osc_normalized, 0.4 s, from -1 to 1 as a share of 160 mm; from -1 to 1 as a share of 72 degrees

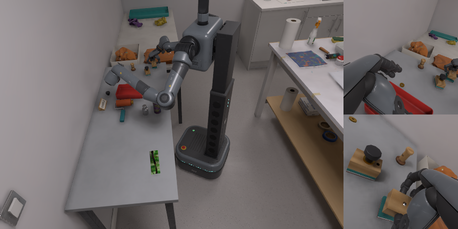R 526 -141 914, 3 -2 -100, 93 36 2, 20, tips 17 21 107, 26 71 109, 6 45 64, -14 42 56. L 482 292 1063, -19 -71 -67, -97 26 0, 96, tips 17 13 122, 29 -106 123, 6 -107 125, -18 -107 121. Base. Camera -394 1221 1873, 36 -62 -69, -89 -45 -6

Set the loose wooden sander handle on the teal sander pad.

[0.000, 0.004, -0.032, 0.000, 0.000, 0.000, 0.89, 0.000, 0.000, 0.000, 0.000, 0.000, 0.000, 0.000, 0.000, 0.000, 0.000, 0.000, 0.000, 0.000, 0.000, 0.000, 0.000, 0.000, 0.000, -1.00, 0.000, 0.000, 0.000, 0.000, 0.000, 0.000, 0.000, 0.000, 0.000, 0.000, 0.000, 0.000, 0.000, 0.000, -0.001]
